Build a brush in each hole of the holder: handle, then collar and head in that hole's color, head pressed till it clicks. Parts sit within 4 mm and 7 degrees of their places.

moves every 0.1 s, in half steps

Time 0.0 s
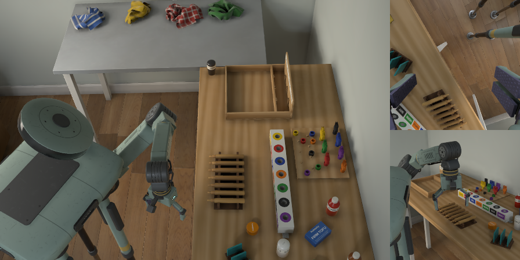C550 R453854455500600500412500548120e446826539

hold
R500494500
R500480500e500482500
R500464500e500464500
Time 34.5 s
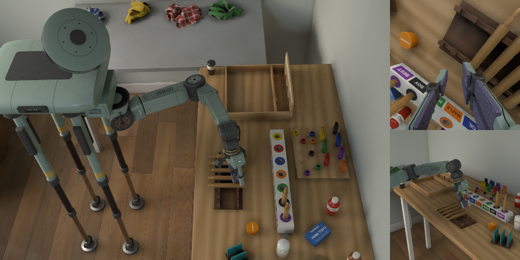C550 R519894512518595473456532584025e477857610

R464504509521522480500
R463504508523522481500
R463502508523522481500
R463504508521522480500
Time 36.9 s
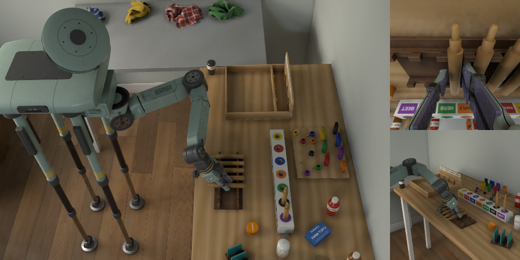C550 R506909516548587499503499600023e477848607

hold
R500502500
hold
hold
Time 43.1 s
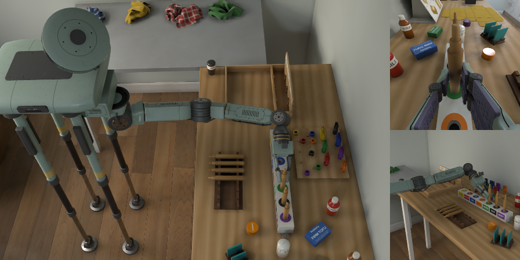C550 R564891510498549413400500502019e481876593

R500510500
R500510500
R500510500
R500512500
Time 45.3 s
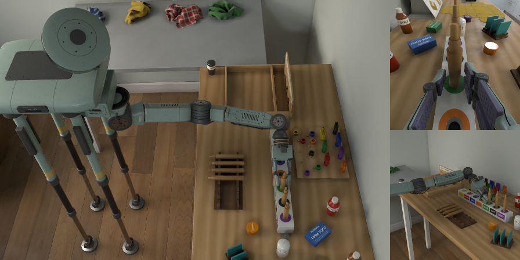C550 R564898510498548412400500502032e480879593

hold
R501500503
R500496512
R498490527501502498500
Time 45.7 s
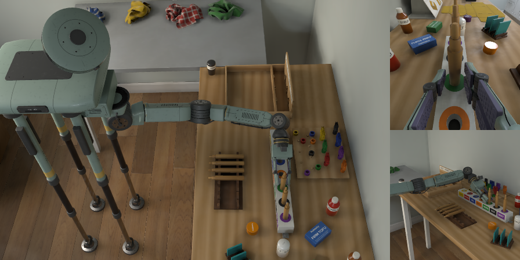C550 R564897512498548413400500502032e480879594

R494480544503504495500
R489478549507506493495
R475488529515514488500
R463496510519520481500
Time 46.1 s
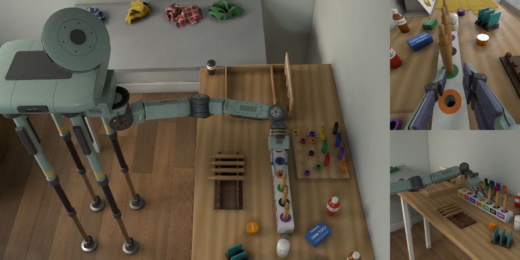C550 R560894519496555417401508510027e479877601

R458498503520522479500
R460498504520522479500
R460498504521522478500
R458500503521522478500
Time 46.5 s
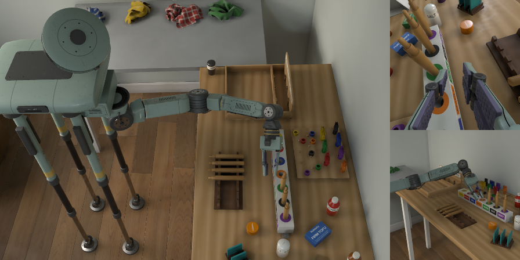C550 R551894520494568427406521528027e478875606

R459498505520520479500
R459500505521520480500
R459500505521522480500
R460498504520522479500
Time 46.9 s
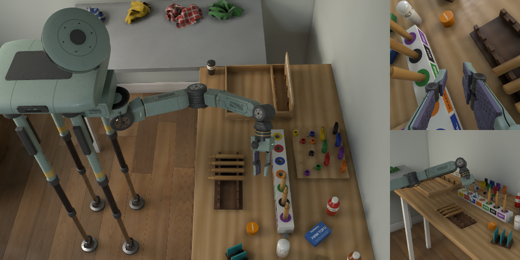C550 R542894521495580440416529546027e477872611

R462498505520522479500
R462500505520522479500
R460500504521522480500
R460500504521520480500
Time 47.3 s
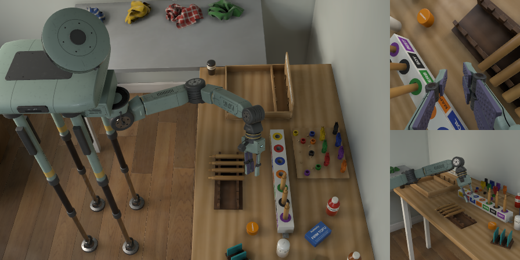C550 R533893522500589453430533563027e476867614

R460500504520520479500
R462500505520522479500
R462502505521522478500
R460502504523522479500
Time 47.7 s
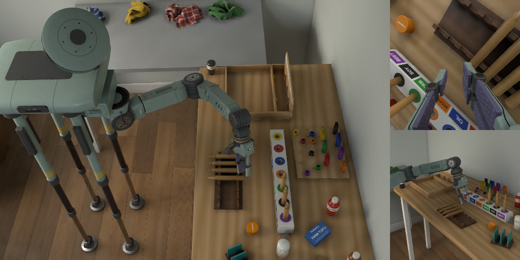C550 R525894523509594467447533578027e475862617

R460502504521522480500
R462502505520520479500
R462504505520520479500
R460504504520522479500
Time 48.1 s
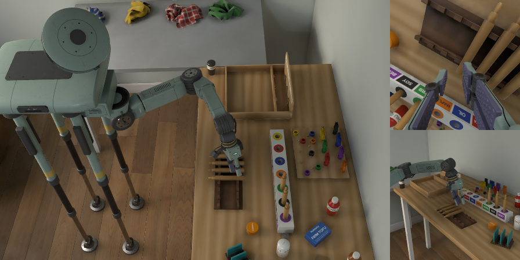C550 R516894524520596480466527590027e473856619

R460504504520522479500
R462504505521520480500
R462502505521520480500
R463502503520520479500
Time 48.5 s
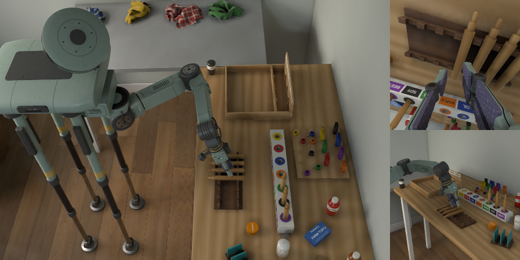C550 R508895525533594490484516597027e472850619

R463504503520520479500
R463504503519520481500
R467502503517518484500
R475500503515514488500e501486491
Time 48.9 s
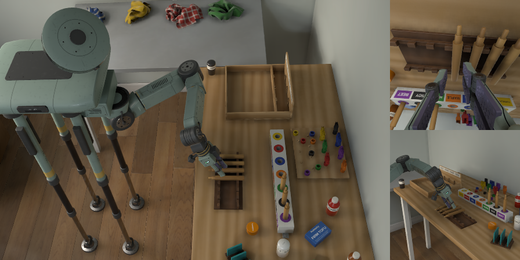C550 R500896526545589497500503600027e471844618

R483502501511510490500
R491502499506506494500
hold
hold
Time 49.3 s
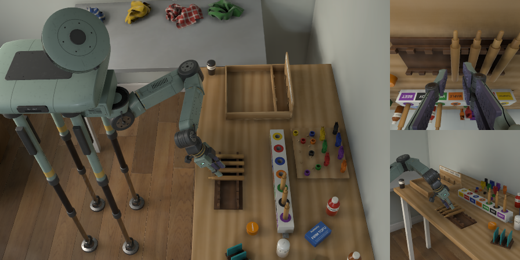C550 R498896526549587499504499600027e472843617

hold
R506510501
R512522500
R521536501
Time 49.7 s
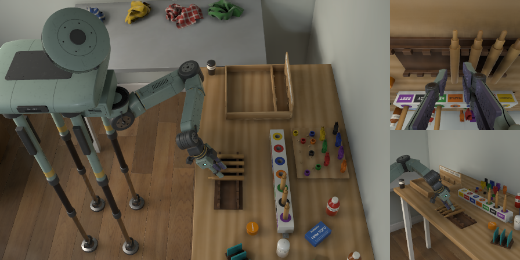C550 R500899526549587499503499600027e472844617

R526546500
R526544500
R520532498
R514524499
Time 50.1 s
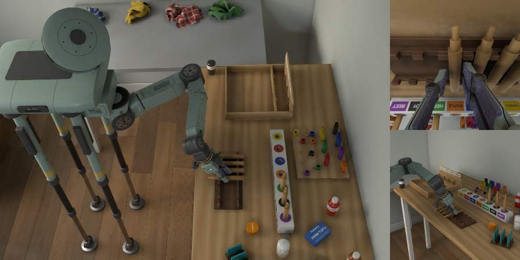C550 R505907526549587499503499600027e473848617

R510520499500500500483
R506512499
R503504499
hold
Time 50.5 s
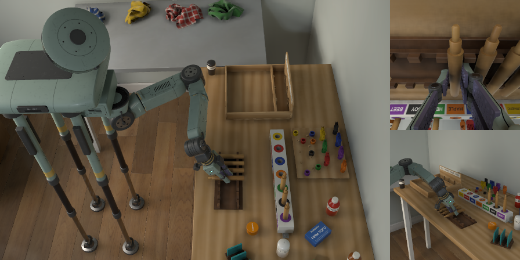C550 R506910526548588499503499600019e474850616

hold
R500490500
R500476500
R500456500497500501500
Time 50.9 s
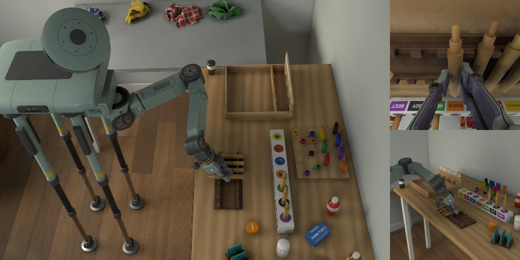C550 R506906525548588499503500600019e473848616

R502444501496498502500e494486506
R515446502492492509500e496494507
R527460502485484517500
R532476501480480521500
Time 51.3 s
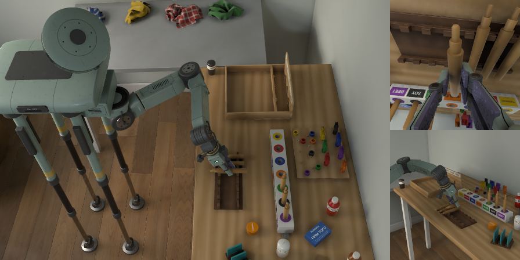C550 R510896526541591495495508600019e472847618

R535484500480478521500
R535486500479478522500
R535486500479478522500
R535486500480480521500
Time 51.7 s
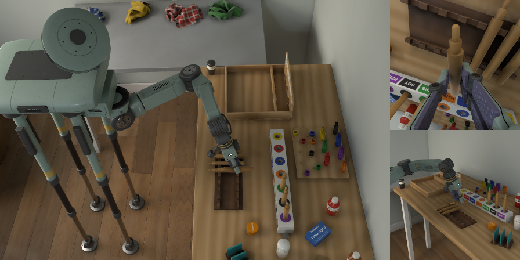C550 R518893526526595486476521595019e473851619

R535486500479478520500
R535486500479478520500
R536486503479478522500
R535486500479478522500
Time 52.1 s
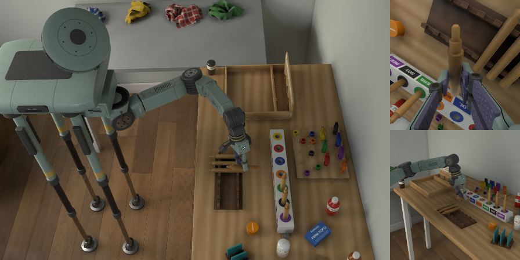C550 R526889526513596474457530585019e474855618

R535488500480478521500
R535488500480478521500
R537488501479478520500
R535490500479480520500
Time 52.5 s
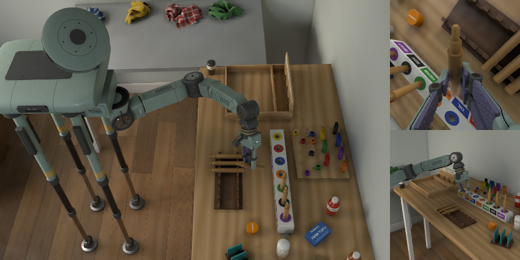C550 R533887526504592460439534572019e475859616

R535490500479478522500
R535492500479478522500
R535492500480478521500
R537492501480478521500
